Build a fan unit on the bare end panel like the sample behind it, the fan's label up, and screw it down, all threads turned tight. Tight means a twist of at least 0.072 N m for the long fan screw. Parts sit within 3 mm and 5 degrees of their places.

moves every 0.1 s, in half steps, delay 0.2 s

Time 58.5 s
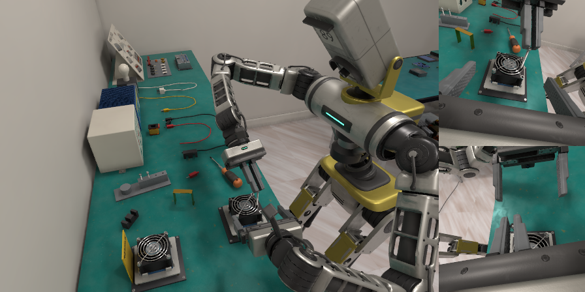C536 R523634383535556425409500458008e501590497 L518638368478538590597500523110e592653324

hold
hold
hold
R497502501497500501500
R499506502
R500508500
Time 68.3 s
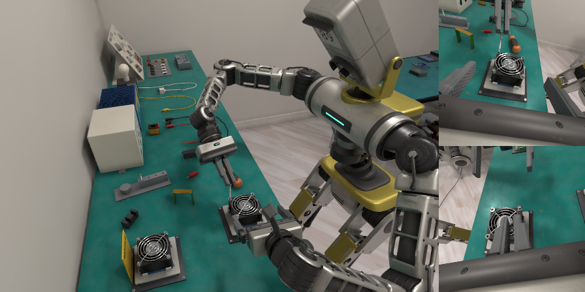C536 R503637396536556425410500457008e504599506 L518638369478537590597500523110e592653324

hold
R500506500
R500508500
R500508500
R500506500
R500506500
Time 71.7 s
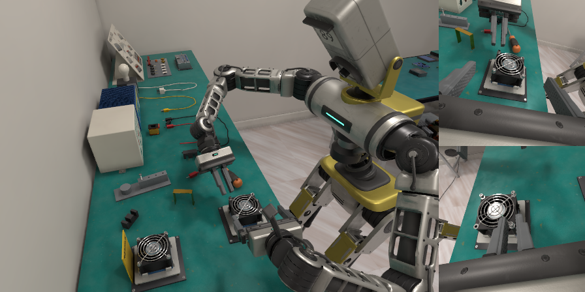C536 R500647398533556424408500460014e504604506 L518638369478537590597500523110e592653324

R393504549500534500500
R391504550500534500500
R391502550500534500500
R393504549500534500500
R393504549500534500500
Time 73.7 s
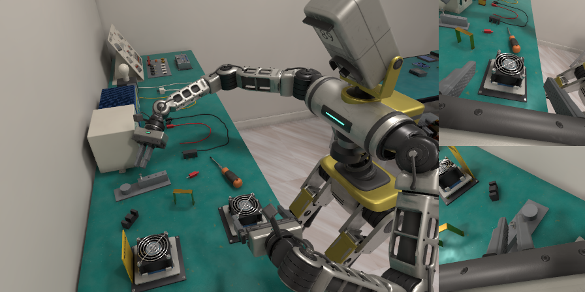C536 R427649432469556423407500537014e506605510 L518638369478537590597500523110e592653324

R497520489
R500514494
hold
hold
R499500502500500500486
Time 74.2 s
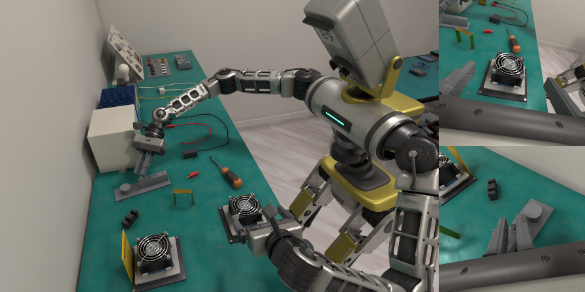C536 R427654429469556423407500537014e505608507 L518638369478537590597500523110e592653324

hold
hold
hold
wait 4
R500480500
R500460500
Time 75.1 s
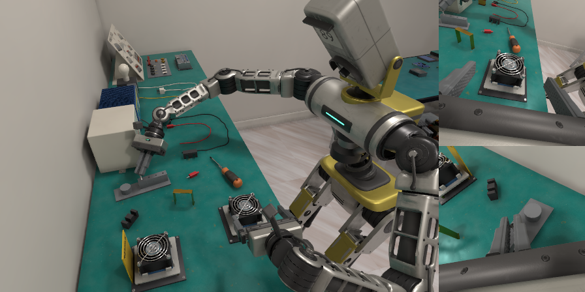C536 R427654429469556423407500537008e505608507 L518638369478537590597500523110e592653324

R503436499
R512424496500498500500
R543438485500490500500
R578466475501484498500
R599484468500482500500
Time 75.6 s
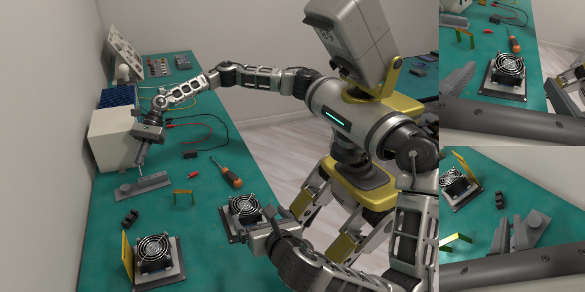C536 R429640428470555422407499536008e505602509 L518638369478537590597500523110e592653324

R606490466500480500500
R611494465500478500500e520486530
R609492464498478499500e516484522
R608492466499478497500
R610494467501478498500
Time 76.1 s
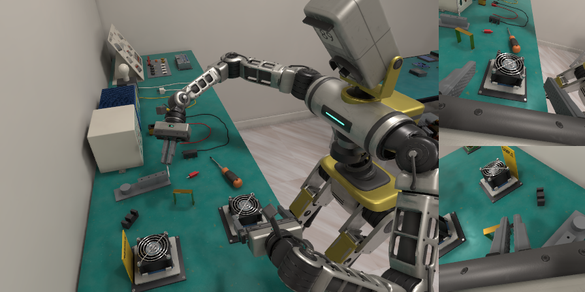C536 R457636419484556419402499519008e511597518 L518638369478537590597500523110e592653324

R610494467500478500500
R608492466500478500500
R608492466500480500500
R608492466500480500500
R610494467501478498500
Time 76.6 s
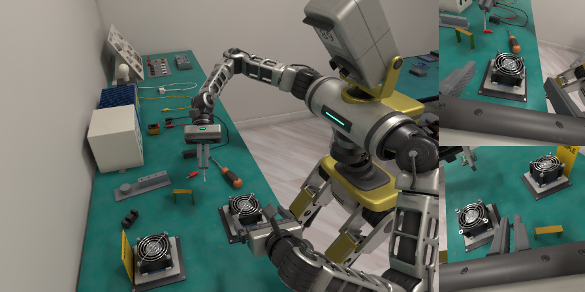C536 R486634410501556417400500499008e513594522 L518638369478537590597500523110e592653324

R608494466501478498500e489474477
R601498468500480500500
R588502474498484499500
R558516485498490499500
R525528494500494500500
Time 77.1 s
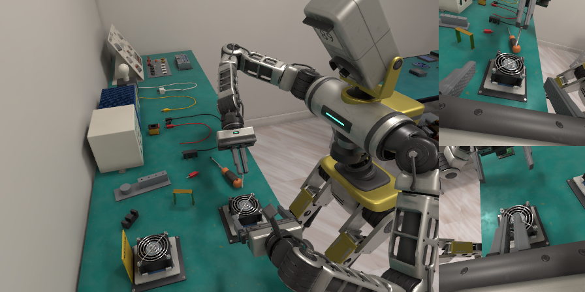C536 R514633401516556419402500480008e511588517 L518638368478537590597500523110e592654324

R507520498
hold
R498500499
hold
hold
R500502500
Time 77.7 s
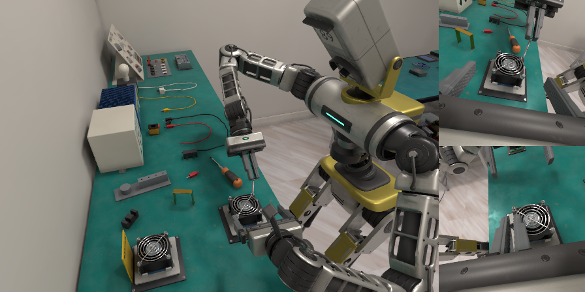C536 R520637400519556419403500477008e509588514 L518638369478538590597501523110e592653324

R500504500
R500506500
R500508500
R500508500
R500508500
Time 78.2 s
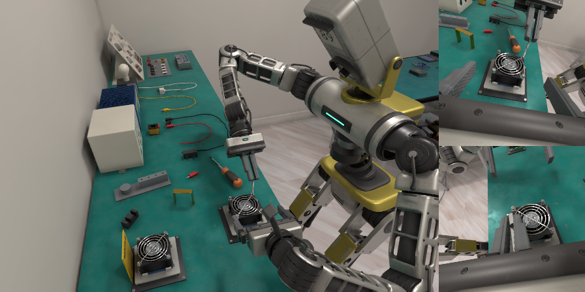C536 R520638400519556419403500477008e509588514 L518638369478538590597500523110e592653324

R500508500
R498506499
hold
R500500500
hold
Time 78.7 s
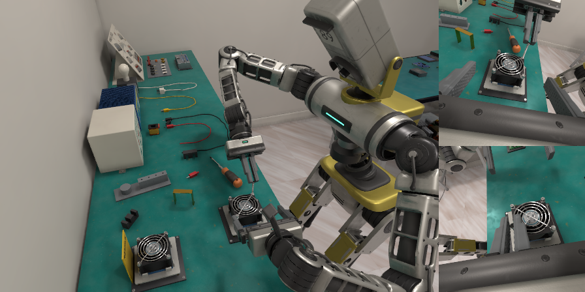C536 R520640400519556419403500477008e508589513 L518638369478538590597500523110e592653324

hold
R500510500
R500518500
R500526500
R500530500
R500528500
R500522500
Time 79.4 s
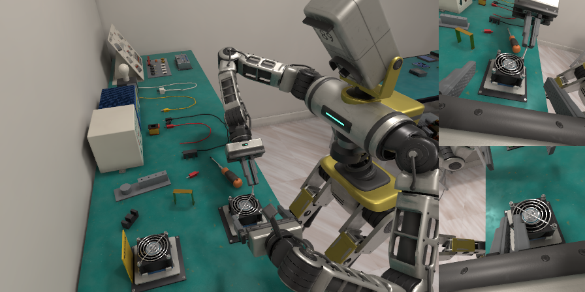C536 R520643400519556419403500477008e508590512 L518638369478538590597500523110e592653324

R499518502
R499514502
R500508500
hold
hold
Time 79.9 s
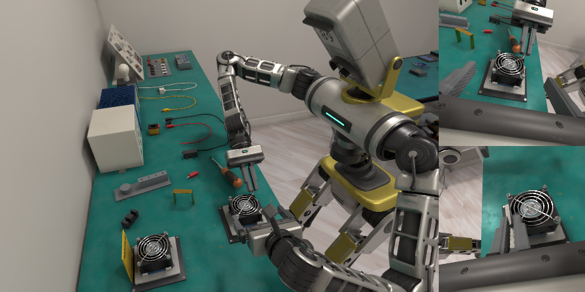C536 R520649400519556419403500477008e507593511 L518638369478538590597500523110e592653324

hold
R500504500 L499492502498502506460
R500510500500500500510 L499484504494504513460
R500508500500500500506 L500472506491508520462
L499464508489512526500
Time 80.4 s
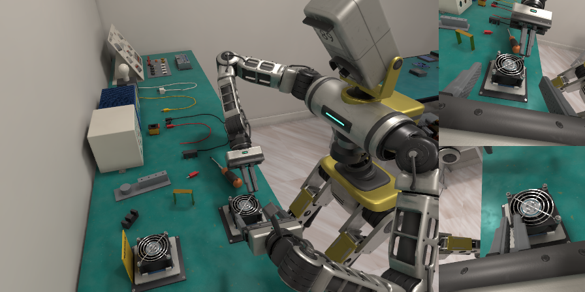C536 R520650400519556419403500477008e507593511 L518637369478538590597504522078e592653324

R500502500 L499460508486514529500
R499498502500500500516 L499458508486512531500
R497486509 L499458508487512534500
R491476522500498500500 L499458510487514534500
R475488551502492501500 L497458509486514531500
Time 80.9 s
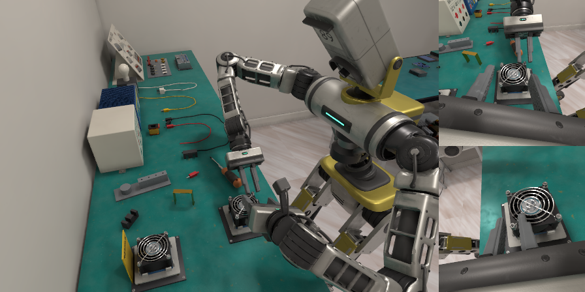C536 R520651400520556420403500476030e507594511 L518627371477543588595531510055e586650322

R463508580504486501500 L499456510486512531500
R455516597504482501500 L499456510486512531500
R455518599504480501500e546520553 L499458510485514533500
R455518599504480501500e537504540 L497458508485514533500
R455518599504480501500 L497458508487514532500
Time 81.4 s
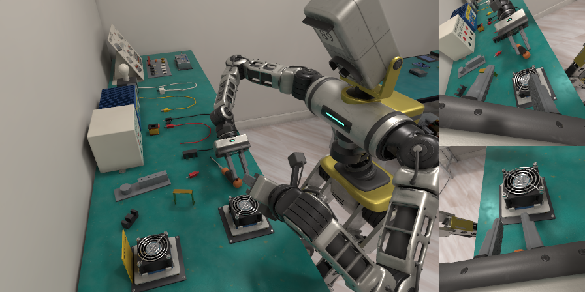C536 R511650419527558423406500467030e516602526 L517615374474547584581558492055e579644321

R453518596503482503500 L499458508488512530500
R458518589503482503500 L499462508487512527500e473480506
R468516572504486501500 L497470508490510524500
R476510547504490501500 L498478506494506517500
R488506523 L499490502497502508500
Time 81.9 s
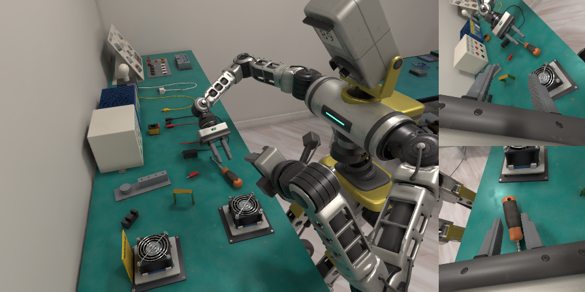C536 R501654442538560430412499452030e525603534 L517605375471550582562575476055e572638322

L500496500
hold
hold
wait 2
R498518499
R497536501
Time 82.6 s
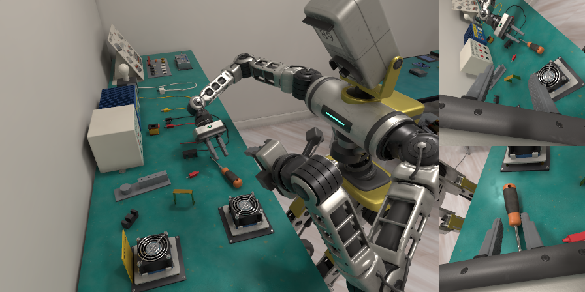C536 R497656449540561432414500448030e525603535 L517602376469550581555579473055e570636322

R499546502500502500500
R499546502
R499538502
R500528500
R500514500
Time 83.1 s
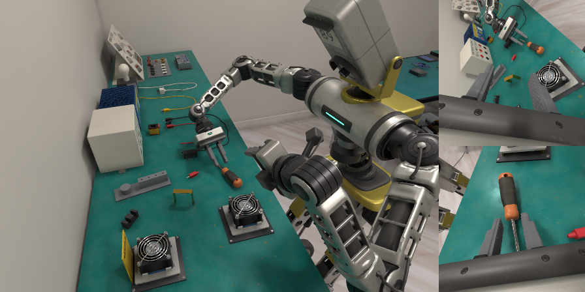C536 R497665449540561432414499449030e524606533 L517602376469550581555579473055e570636322

R500504500
hold
R500500500500500500470
hold
hold
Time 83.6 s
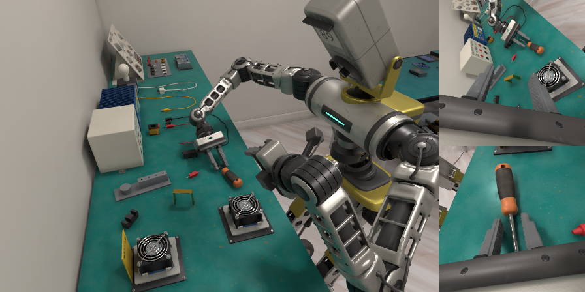C536 R497668449540561432414499449029e523607533 L517602376469550581555579473055e570636322

hold
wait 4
R500480500
R501458498
R503430484497502497500
R509412465491504495500
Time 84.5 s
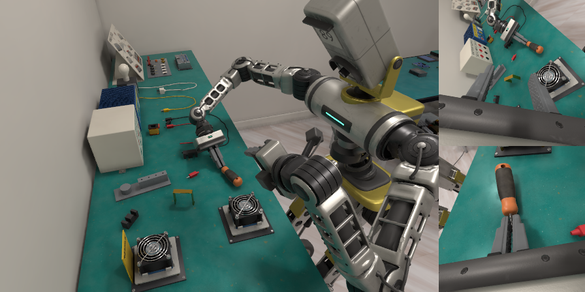C536 R497666449540561432414499449005e523607533 L517602376469550581555579473055e570636322

R514410439484506492500e494482498
R518420420478508491500
R519426410477510488500
R519426410477510488500
R519424410477510488500
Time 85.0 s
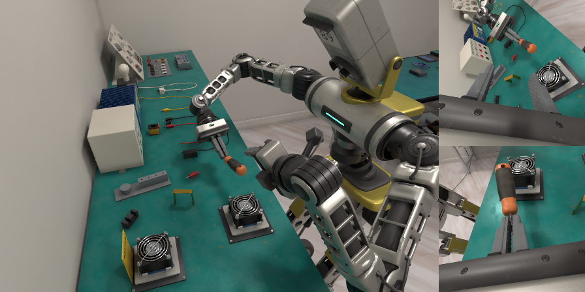C536 R500644434539550423411499454005e523603533 L517602376469550581555579473055e570636322

R521426410476510490500
R520428414476510490500
R516432419476508490500e471496467
R513446437482506492500
R510464457487506494500
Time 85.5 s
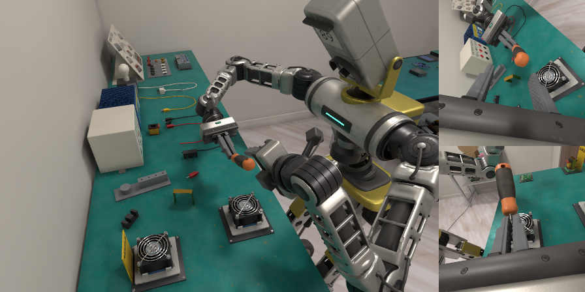C536 R506624410536528411407499462005e516603526 L517602376469550581555579473055e570636322

R505482478
R500494494
hold
hold
L496506511
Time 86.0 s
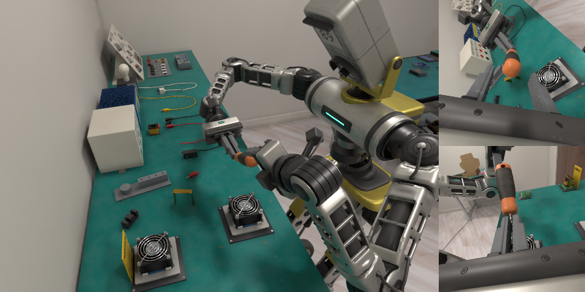C536 R507617402534520408406500465005e512602521 L517602376469550581555579473055e570636322

L490516524
L484526541
L481534553
L481532553500502500500
L484526543
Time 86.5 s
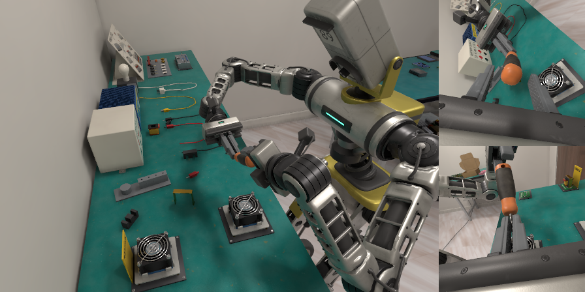C536 R507617402534520408406500465005e512602521 L514606383469550581555579473055e569638324

L487520532
L492514523
L496508511
hold
hold
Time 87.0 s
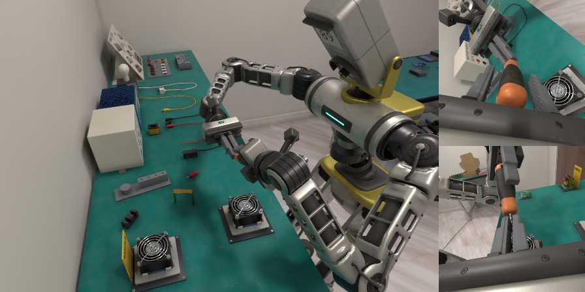C536 R507617402534520408406500465005e512602521 L511612392470550581555579472055e567642329

L500500500500500500460
L500500500500500500460
L500500500500500500460
L502500501500500500471
hold
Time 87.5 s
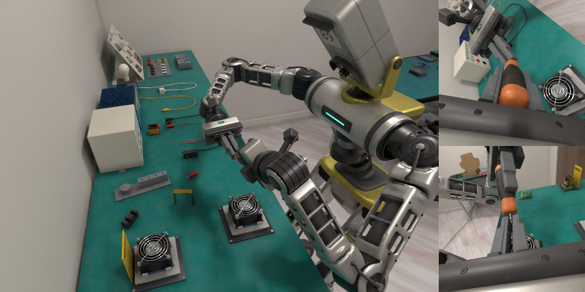C536 R507617402534520408406500465005e512602521 L511612392470550581555579472029e567642329

hold
L500500500
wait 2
R500498500500500500540
hold
R500500500
hold
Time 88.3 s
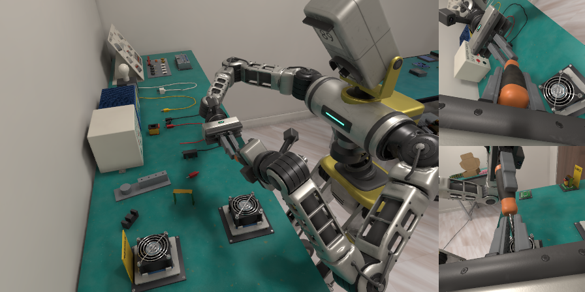C536 R507617402534520408406500465025e512602521 L511612392470550581555579472029e567642329

hold
hold
R497494508
R494480519
R487476538502502501540
R484484560506504502540
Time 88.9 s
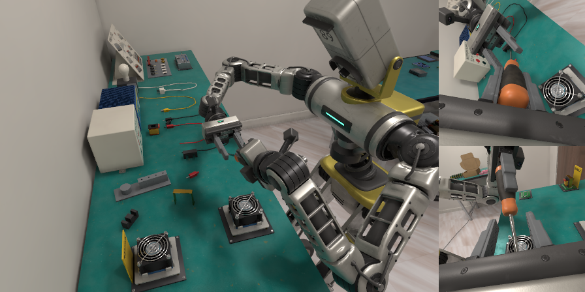C536 R507616403534520408406500465045e512602521 L511612392470550581555579472029e567642329

R489518564509508503540 L500498500496500499500
R499566546515510505527 L499498497491500497500
R509600518518510504500 L496496492483500494500
R513604492516510503500 L496494488476500490500
R515588482511508504500 L494494487470500488500
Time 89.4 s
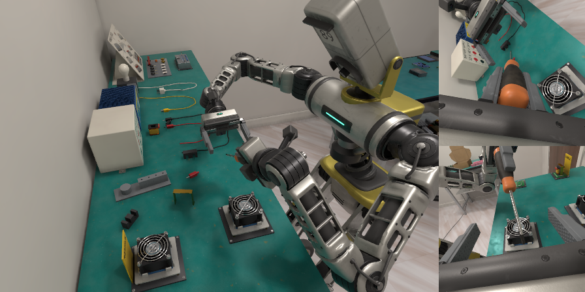C536 R505623416527529408404500471110e521601531 L511612392471554579556576468029e566640329

R512564483509506503500e486504485 L494492487468500489500e471430486
R508538490e489498488 L494492487466500489500e477422482
R502514494 L495494484466498489500e482420484
R500504500502500501500 L495498484466498487500e484424491
L495500484466500487500e484428499
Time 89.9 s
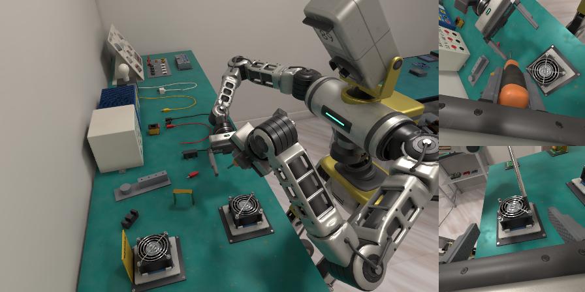C536 R508641412522537410403500477110e519604529 L509610389478578559564557448029e558623326

L494500485466500489500e487426500
R500498500 L494500485468500489500e487432506
Re500500500 L496504482468500487500e488438511
L495508484466500489500e489442515
L497508484466500489500e490444518
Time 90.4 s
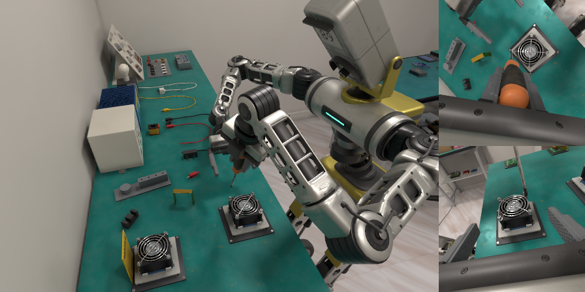C536 R508641413522538410403500477110e519604529 L507610384488594532569531435029e554603325

L496506486468500489500e491442522
L496504486473500491500e494454519
L497504491479500493500e494468517
L498504493489476494500e504460508
L499504497497436497500e520438498
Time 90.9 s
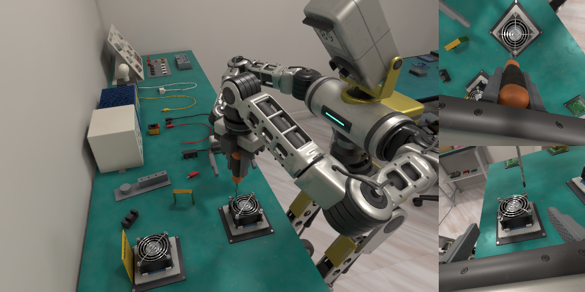C536 R508641413522538410403500477110e519604529 L506612380498600503571504430029e552589330

L501500498500406500500e529428495
L500500500501396503500
L500502500502396501500e513474500
L500504500500396500500
L500500500500396500500
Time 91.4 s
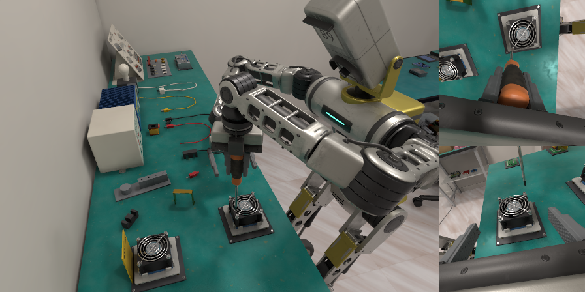C536 R508641413522538410403500477110e519604529 L506613380499600500600501492029e556575330

L502500501500396500500
L500502500500396500500
L500504500500396500500
L500502500499396502500e509478505
L500502500500396500500
